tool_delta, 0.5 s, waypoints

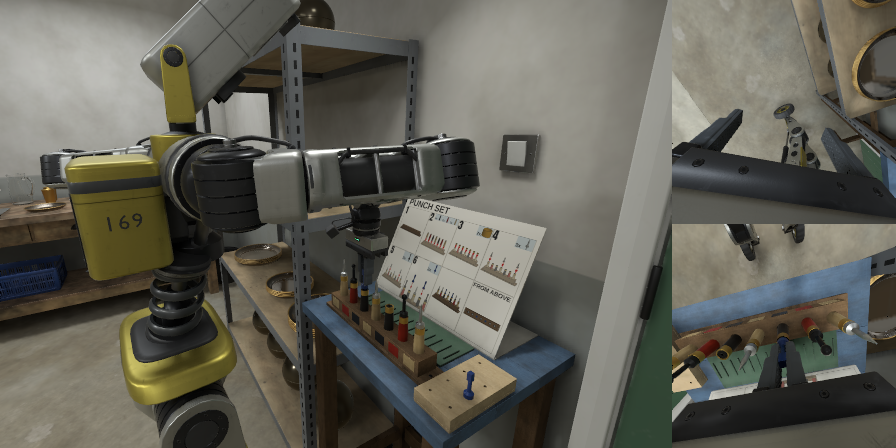R 68 359 759, 1 100 0, -51 0 86, 8. L -455 338 1020, 0 100 0, 100 0 -8, 110. Base. Camera 482, 0 28 96, 100 2 0

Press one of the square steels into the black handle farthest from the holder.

R500499516500500500492 L500501500500500500500 B500500500
